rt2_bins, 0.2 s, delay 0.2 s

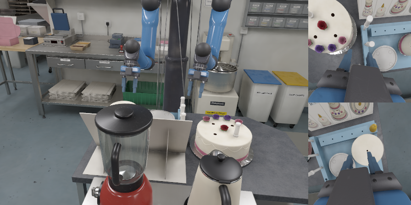R 475 -342 210, 35 -8 -93, -22 -98 0, 46. L 547 -14 218, 34 -17 -92, -43 -90 0, 46. Base. Camera 1598 -309 696, -89 8 -44, 7 100 3

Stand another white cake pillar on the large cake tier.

0 128 128 128 128 128 128 130 113 118 124 128 128 127 131 128 128 128
